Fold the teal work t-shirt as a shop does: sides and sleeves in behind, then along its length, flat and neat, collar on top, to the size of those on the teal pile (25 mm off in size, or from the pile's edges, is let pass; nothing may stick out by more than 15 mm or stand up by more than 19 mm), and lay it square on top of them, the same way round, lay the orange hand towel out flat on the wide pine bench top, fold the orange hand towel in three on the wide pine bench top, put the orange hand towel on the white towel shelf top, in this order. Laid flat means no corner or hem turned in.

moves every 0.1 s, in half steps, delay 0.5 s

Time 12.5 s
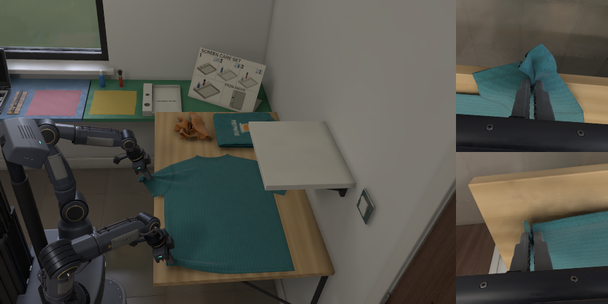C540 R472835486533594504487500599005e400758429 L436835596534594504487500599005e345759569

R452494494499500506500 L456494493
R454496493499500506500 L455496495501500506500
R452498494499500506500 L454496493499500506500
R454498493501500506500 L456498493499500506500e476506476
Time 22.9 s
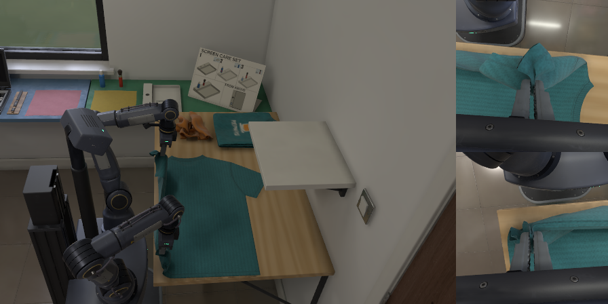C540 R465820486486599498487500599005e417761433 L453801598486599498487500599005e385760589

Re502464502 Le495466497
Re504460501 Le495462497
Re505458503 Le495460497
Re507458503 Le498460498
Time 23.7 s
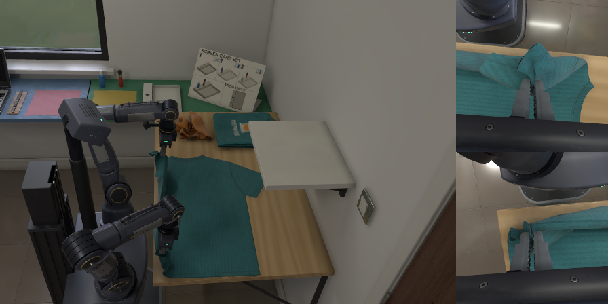C540 R465820486486599498487500599005e418749434 L453801598486599498487500599005e384748588

Re507472505 Le502474500
Re505480503 L500498500e502480500
R500496500 Le500488500
hold
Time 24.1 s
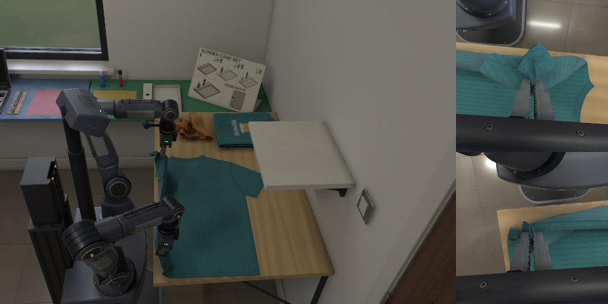C540 R465820486486599498487500599005e419740435 L453801598486599498487500599005e384739588

hold
hold
hold
R500500500 L502498500
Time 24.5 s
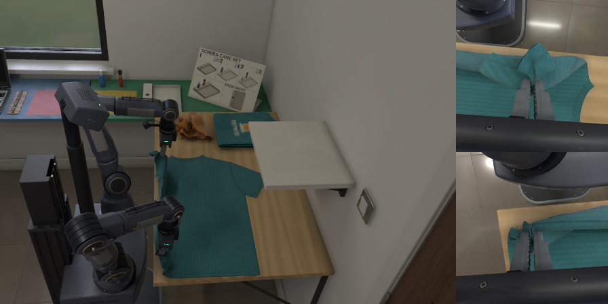C540 R465820486486599498487500599005e421735436 L453801598486599498487500599005e384735588

R504502499499500504500 L510500500499500504500
R510502500500500510500 L521502503499500508500
R516502501498500512500 L531504503500500510500
R516504501498500512500 L533504503498500512500
R516504501498500514500 L533508503498500512500
R516504501499500516500 L535510502498500512500
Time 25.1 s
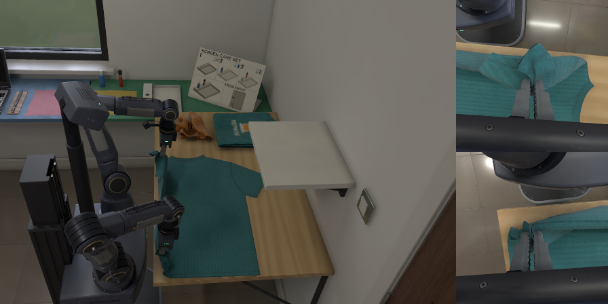C540 R465820486485599498487500599005e422735436 L453801598486599498487500599005e386734589

R516506501499500516500 L535512502498500514500
R518508499497500517500 L537514504498500514500
R518510501497500519500 L539516504498500514500
R518512501497500519500 L537518504499500516500
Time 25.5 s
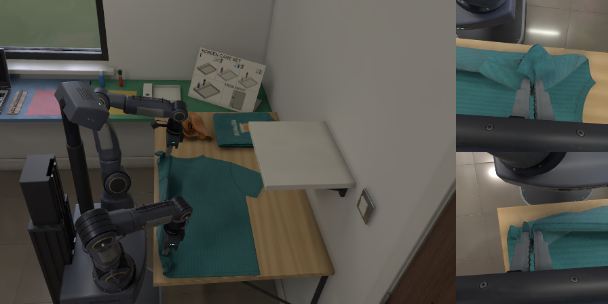C540 R469821486477597497487500599005e428734439 L459802599478598497487500599005e395734593

R518512501497500519500 L537522504499500518500
R516514501497500519500 L539528506497500519500
R516516501497500519500 L541534505497500519500
R516518501499500518500 L537538504497500517500
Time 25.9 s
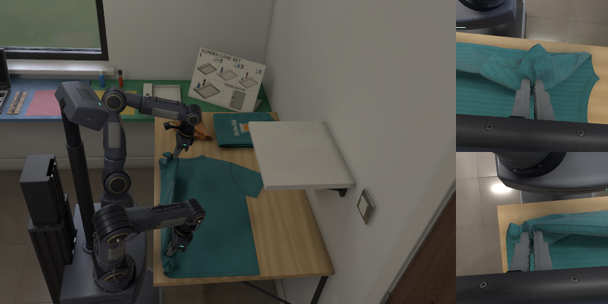C540 R473823486463593495487500599005e442734446 L468805600466594495487500599005e414735599

R516520501499500520500 L535540504499500516500
R514518500497500521500 L531540505499500518500
R512516500497500519500 L527538504499500516500
R508516501497500517500 L523536502498500514500
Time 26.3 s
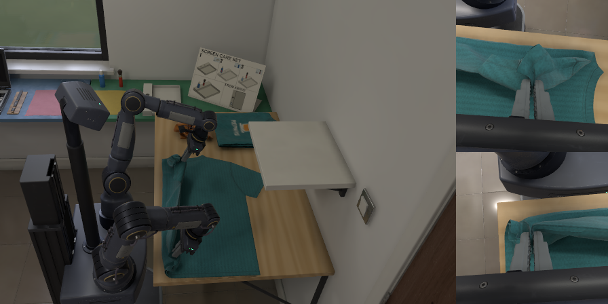C540 R478826487450586493487500599005e454736451 L477811601453588493486500599005e431740604

R506516499499500516500 L518532501498502512500
R506514499499500516500 L516532501498502512500
R506512499498500514500 L514530502498500511500
R506512499498500512500 L512528500500500510500
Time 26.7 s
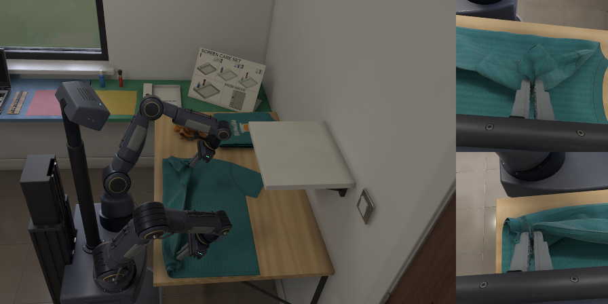C540 R481830487437577492487500599005e466741455 L485820602442581492486500599005e447749606

R504512499498500512500 L510526500500500510500
R502510500498500512500 L508524501499500508500
R502508500498500511500 L506524501499500508500
R502506500499500508500 L504520499499500508500
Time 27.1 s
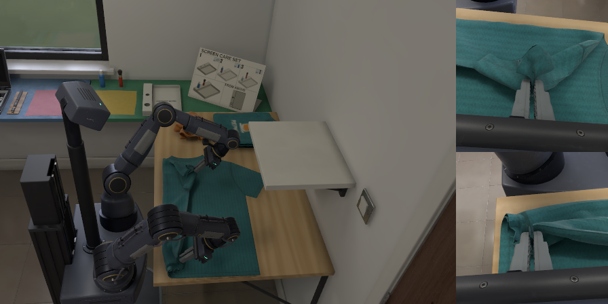C540 R483834487428568491487500599005e474746458 L490828603434574491487500599005e457756606

R500504500 L500510498
R498502498500500502500 L498502500
hold
hold
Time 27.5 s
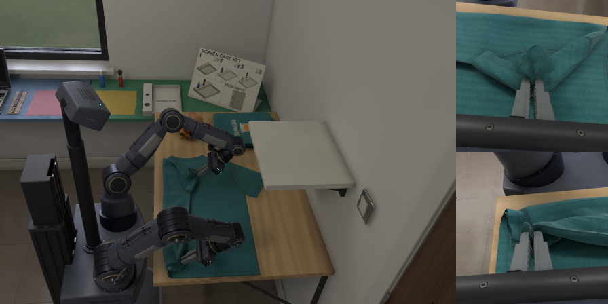C540 R484836487421561490487500599005e480751461 L492834603428569490487500599005e463762606

R498502498 L498504498
R496504499 L498508498
R496506499 L498510500
R496506499500500500515 L500510500500500500515
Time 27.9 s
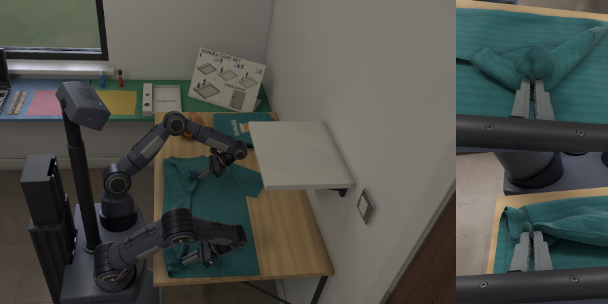C540 R485837487420558490487500599005e481752461 L493836603426567490487500599005e465764606

hold
hold
R498500500
hold
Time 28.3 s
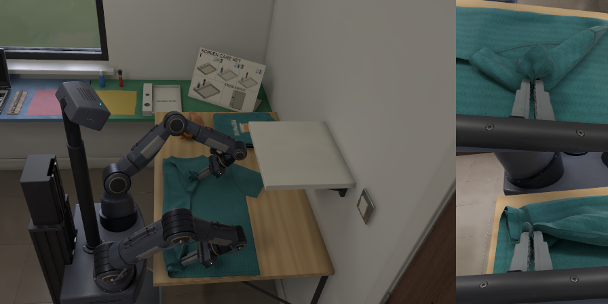C540 R484838487420558490487500599005e482752461 L493837603426567490487500599005e465765606

hold
R498498498500500500520 L498498498500500500520
hold
hold
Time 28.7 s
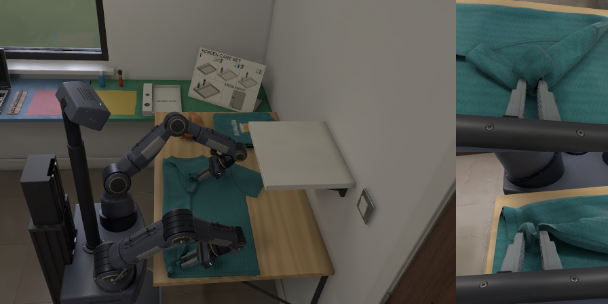C540 R484839487419558490487500599020e482753461 L493838603426567490487500599020e465765606

R500500500
R500500500500500500510 L498500500500500500510
hold
hold
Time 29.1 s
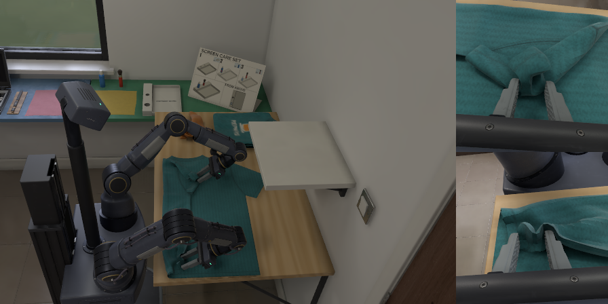C540 R484838487419558490487500599040e482753461 L493838603426567490487500599040e465765606

hold
R500498500500500498500 L500496498
R506494501499500496500 L506492499500500498500
R514488502501500494500 L514488502501500494500
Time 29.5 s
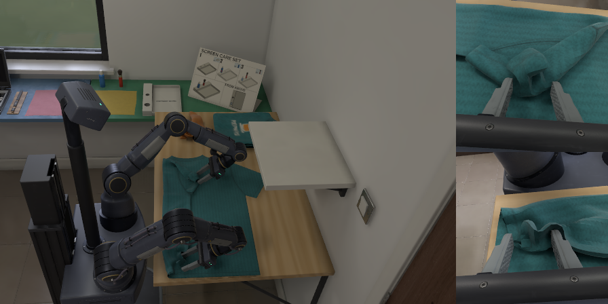C540 R484839487419558490487500599050e482753461 L493838603426567490487500599050e465765607

R520484501503500491500 L519486503501500494500
R525482502502500489500 L523482502501500494500
R529480503500500488500 L527480502501500492500
R533478505502500486500 L529476503500500490500
R537478502503500479500 L531474505501500484500
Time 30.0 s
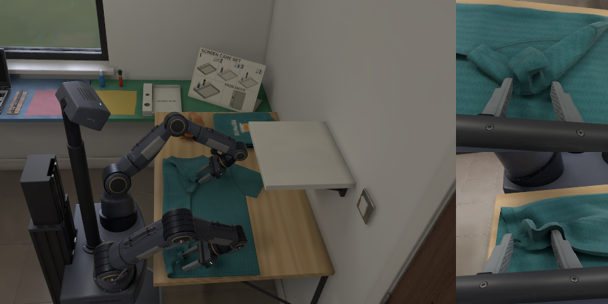C540 R486837488421560490487500599050e481752461 L495837603427568490487500599050e466765606

R541478502504500473500 L535472506504500477500
R545476501503500471500 L536468508506500473500
R548474498503500469500 L536466508504500473500
R548474498505500469500 L538466508504500473500
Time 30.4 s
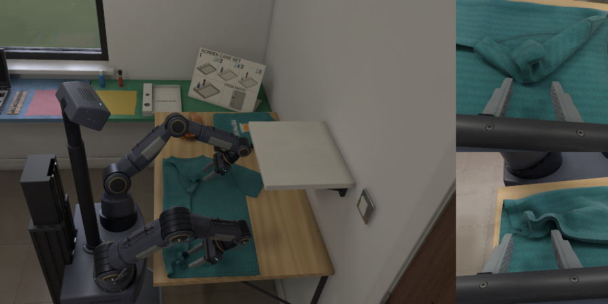C540 R493833489427567491487500599050e479750461 L501833604432572490487501599050e467765605

R546476497505500471500 L536464508504500475500
R546476495504500473500 L534464509502500477500
R544478495502500475500 L530466509503500479500
R540480496502500477500 L528468510503500481500
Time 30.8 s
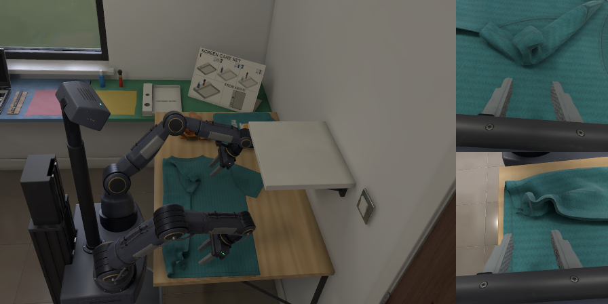C540 R503828489443582492487500599050e474746460 L509826606446584493487500599050e464761604

R532482495503500481500 L522472509501500484500
R518488497 L513484504500500490500
L504494501501500496500
R500500500500500498500
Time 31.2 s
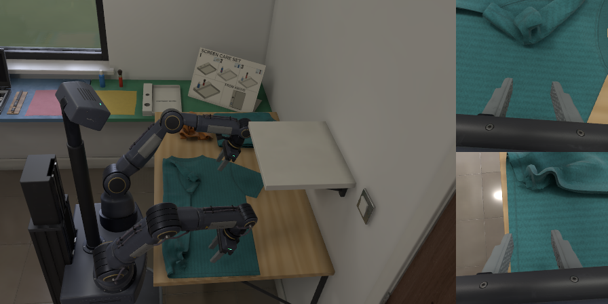C540 R514823488461592495487500599050e470743458 L517819608462592495487500599050e461758603

hold
L496498499
R498498498500498500500
R491500497502492500500 L491500497498508498500
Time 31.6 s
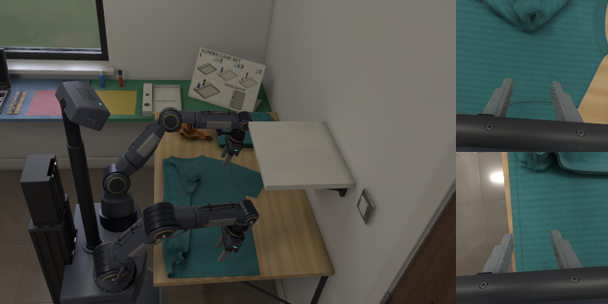C540 R518821488468595496487500599050e469743457 L521815610469595495487500599050e460757603

R486500498504484497503 L485502496497516496503
R481500497504478497500 L479502497497522496500
R481500495504476497504 L477500498497524496500
R481502495506476497500 L477502498497524494500
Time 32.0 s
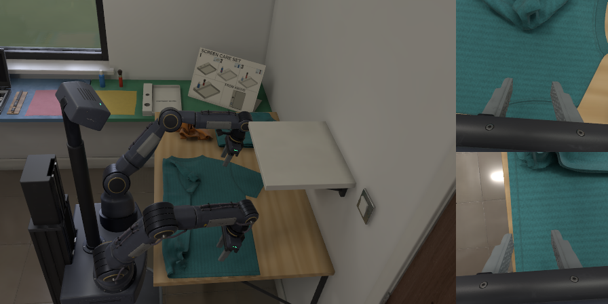C540 R518821488469595496487500599050e468742457 L520815609469595496487500599050e460757603

R479502495505474495500 L477502496497526494500
R477502494505472495500 L475502496497528494500
R477500496505470495503 L475502496495530495503
R475500494505468495500 L473502496495532495500
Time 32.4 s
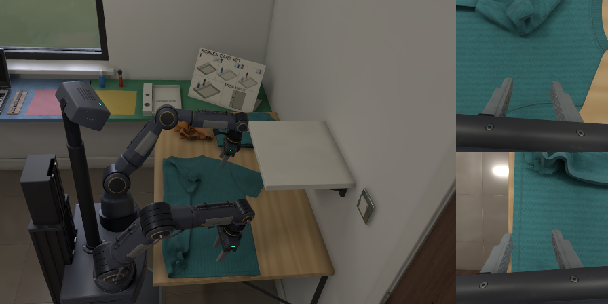C540 R515821487471596494472498596054e465741455 L517816609471596498502503600053e456753604

R473502494505466495500 L473504494495532495500
R473502494506466497500 L471502495495534495500
R473502494506466497503 L471502495495534493504
R473502494507466495500 L471504495495534493500
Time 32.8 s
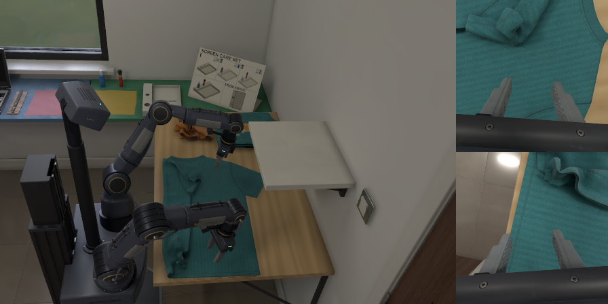C540 R511822486476597493453495588057e461739453 L512817608475597501523505597056e449749605

R471502497507466495500 L471504495495536493500
R473500496507466495500 L471502495497536494500
R473500494507464495504 L471502495497536494503
R473502494505464495500 L470504493495534493500
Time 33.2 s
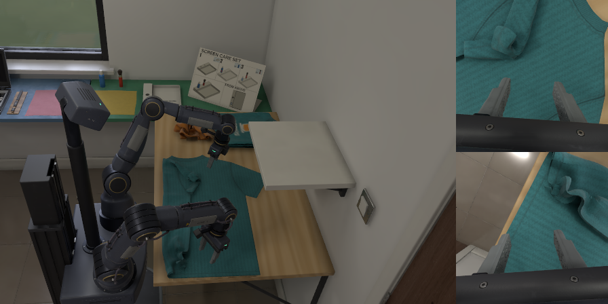C540 R505822485481598491431493572060e455737449 L506818607480598503547507588060e440745606

R473502496505466495500 L470504493495534493500
R473502496505466495500 L471502495495534495500
R475502496505468495503 L473502494495532495503
R475502496506470497500 L475504494495530495500
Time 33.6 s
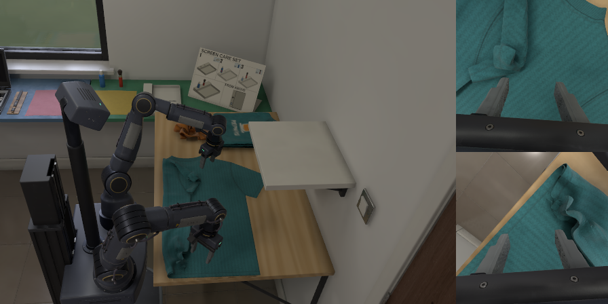C540 R499823484488599492414493551064e447735446 L500819606486599505570506572063e432742606

R475500496508470497500 L475502494495530495500
R475500496506470497500 L475502494495528495500
R477500498505472495500 L475502494497526494503
R479502497505476495500 L479502495497526494500
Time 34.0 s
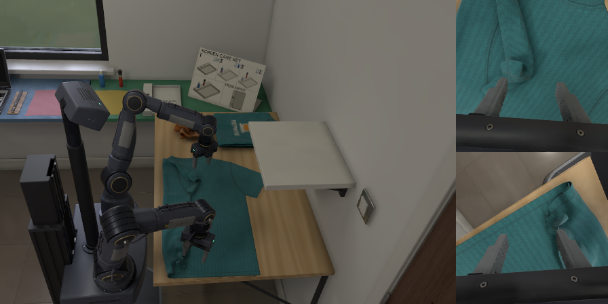C540 R494824483493600494404495527067e440734443 L494820605492600504586505551066e424739605

R481502497504478497503 L481500495497524496500
R483500497504478497500 L481502497497520496500
R486500498504482497500 L483502497497518496500
R489500498502490500500 L489500498498512498500
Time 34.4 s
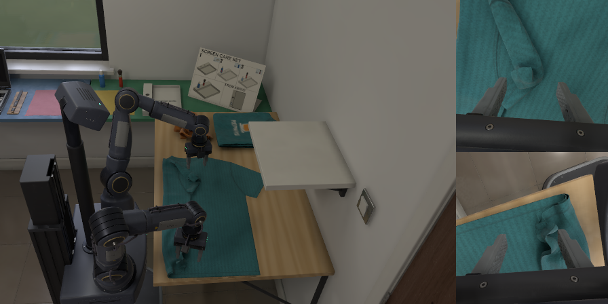C540 R489824483497600497400497504067e433734441 L489821604497600502595503531069e417737603

hold
hold
R498498500
L498498498
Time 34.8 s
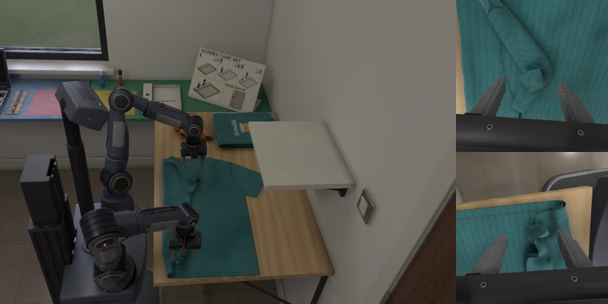C540 R485824482500600500401500489067e428734439 L485822603500600500599500515069e412736601

hold
hold
hold
R498500500500508500500 L497498507496492503500
R496500503500516500496 L496498513493484505497
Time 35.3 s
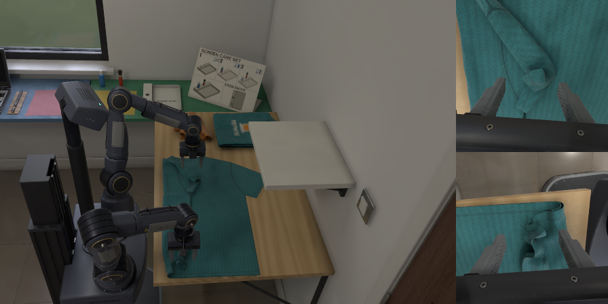C540 R485824482499600500401499487070e428734439 L485822603500600500599500513069e412736601

R494498503500518498500 L496500515491482508500
R492498503500520498494 L496498515491482508500
R494500503500522500500 L496498513489480508500
R494500503500522500497 L496500513489478508497
R495500505500524500500 L498500512487476508500
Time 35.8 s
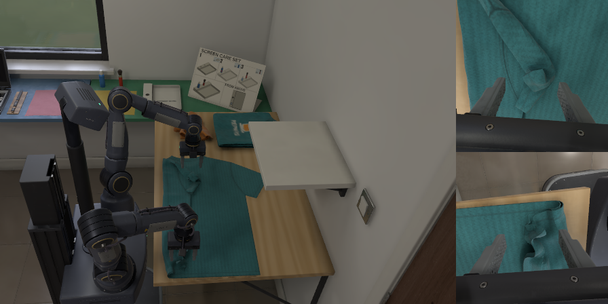C540 R485824483499600500400499493070e428734439 L484822604498600497598503519069e412736601

R493500505500526500497 L496498513487476510497
R492500503500528500500 L498498512487476510500
R494500503500528500496 L498498511485474510500
R494500503500528500500 L497500509485472510500
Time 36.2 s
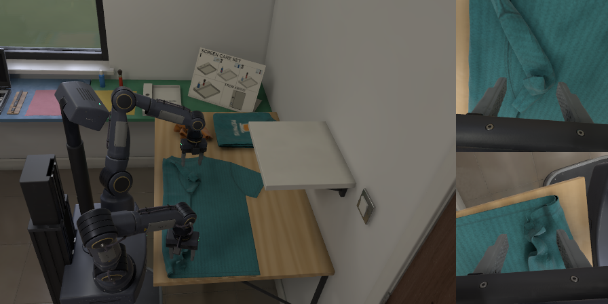C540 R484824483500600500400500509061e428734439 L484822608493599488594511533063e415737604

R494500503500530500497 L497500509485472510495
R494500503500532500500 L499498508485472510500
R495500505500532500496 L499498506486470512497
R494500503500532500500 L499500504484470513500e509514521
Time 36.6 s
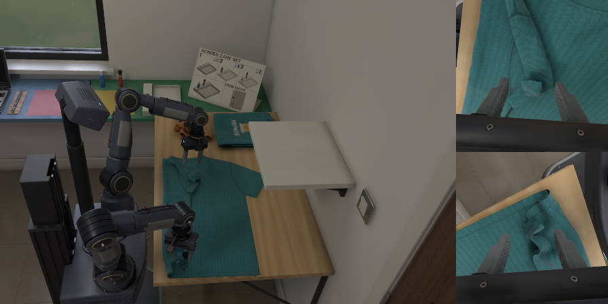C540 R483825484500600500404500529054e428734439 L484822610489596476585522548060e419739607

R494502503500532500497 L499500504484470513500
R494502503502532500500 L498498502484470513500
R494502503502532500496 L500498500484470511495
R494502501500534500500 L500500500484468511500
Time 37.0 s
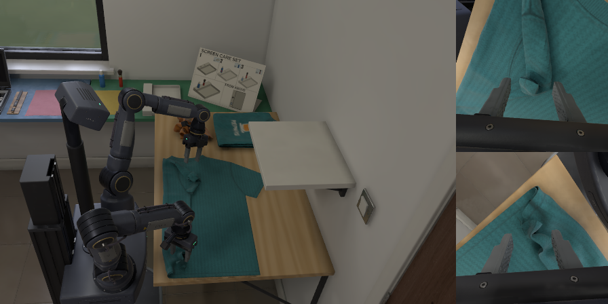C540 R482825485499600500413500549047e428734439 L484822612487593465572533561052e421741609

R496502503500534500497 L502500500484468513497
R496502501500534500500 L502500498484470513500
R496502501500532500496 L502500498484470513497
R496502501500532500500 L502500498484470513500
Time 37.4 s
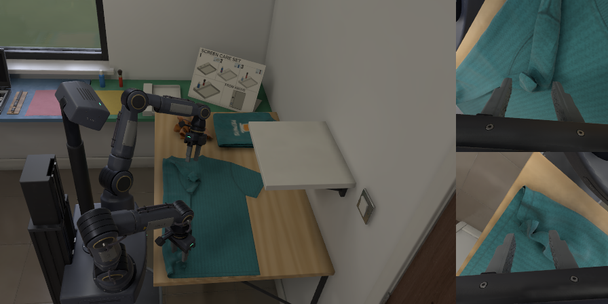C540 R481825486499600500429499571040e428734439 L484822613489585449550549571047e424744613

R496502501500532500497 L502500498485470510500
R496504501500530500500 L501500496485472510500
R498504498500530500497 L501500496485472510495
R500504498500528500500 L504502497485472510500
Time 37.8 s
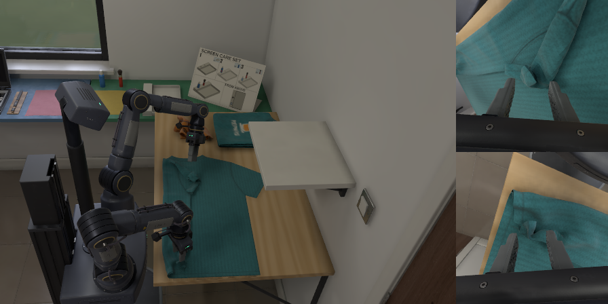C540 R481826487500600500450500587033e428734439 L485822613495577437527562573041e425746616

R498502500500528500500 L504502497485474510500
R498504500500520500500 L501504494491482508500
R498506498500510500500 L499506492496492503500
R500508498 L500510488498496500500
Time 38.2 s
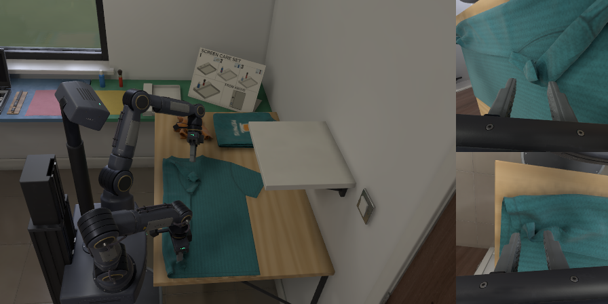C540 R480827487499600500472500596027e429734440 L485822613503569428505572569036e424747617

R500510498 L501514484
R498512498 L501518480
R498512498 L501518480
R498512498 L501516480
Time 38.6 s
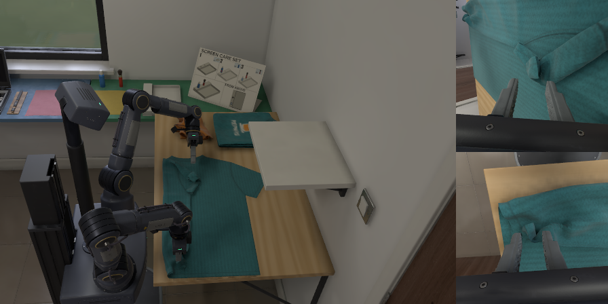C540 R480828487499600500487500599027e429734440 L486824612510564424492577564036e424747618

R498510498 L499514482
R498506498 L498508488
hold
hold
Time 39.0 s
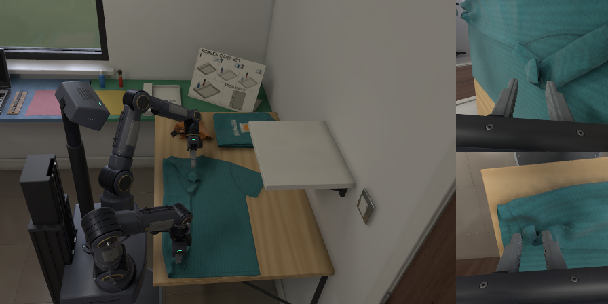C540 R480831487499600500487500599027e431734440 L487828608510564424491577563036e425748618

hold
R500504498 L499500496
R498510498 L501504492
R498514498 L500506490
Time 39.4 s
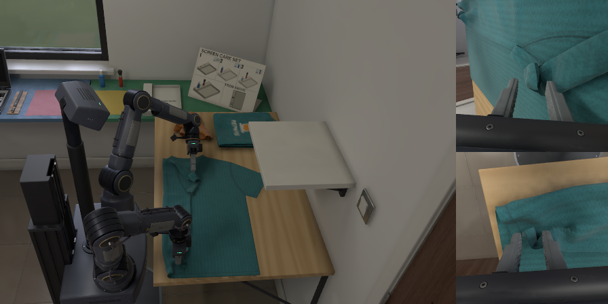C540 R480832487499600500487500599027e432734440 L487830605510564424491577563036e425748618

R498514498 L500508488
R497516496 L500508486
R497516496 L500508486
R498514498 L500506490
R496512499 L501506492
